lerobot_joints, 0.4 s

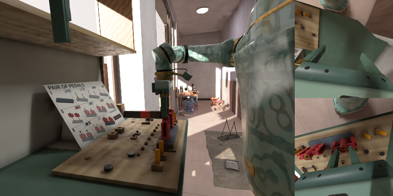R joints 113 50 -102 133 124 -99 114, 377 -183 942, 1 0 -100, 4 100 0, 30. L joints 136 51 -99 101 163 -131 99, 460 268 1141, 0 0 -100, 0 100 0, 110. Torso joints 266. Base. Camera 299 397 1078, 24 -96 -13, -97 -24 -5
{"right_j1.pos": 112.7, "right_j2.pos": 50.0, "right_j3.pos": -102.0, "right_j4.pos": 132.7, "right_j5.pos": 124.1, "right_j6.pos": -99.3, "right_j7.pos": 114.2, "right_grip.pos": 28, "left_j1.pos": 136.5, "left_j2.pos": 51.3, "left_j3.pos": -99.4, "left_j4.pos": 101.1, "left_j5.pos": 163.3, "left_j6.pos": -130.9, "left_j7.pos": 98.8, "left_grip.pos": 100, "t1.pos": 266.0, "forward.pos": 0.0, "left.pos": 0.0, "turn_left.pos": 0.0}

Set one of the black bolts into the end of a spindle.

{"right_j1.pos": 113.6, "right_j2.pos": 51.2, "right_j3.pos": -101.5, "right_j4.pos": 130.2, "right_j5.pos": 126.1, "right_j6.pos": -100.5, "right_j7.pos": 111.0, "right_grip.pos": 28, "left_j1.pos": 136.5, "left_j2.pos": 51.2, "left_j3.pos": -99.4, "left_j4.pos": 101.0, "left_j5.pos": 163.3, "left_j6.pos": -130.9, "left_j7.pos": 98.8, "left_grip.pos": 100, "t1.pos": 266.0, "forward.pos": 0.0, "left.pos": 0.0, "turn_left.pos": 0.0}
